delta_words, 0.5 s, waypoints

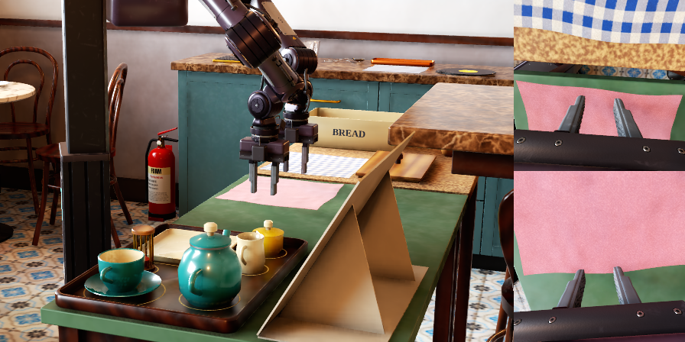R 24 521 1997, 0 100 0, 94 0 -34, 40. L 109 521 2221, 0 100 0, 94 0 -35, 40. Base. Camera 557, 0 23 97, 100 -1 0

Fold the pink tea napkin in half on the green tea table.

R right 2 down 23 near 1 tipaway 0 L down 23 away 1 tipaway 0 B500500500
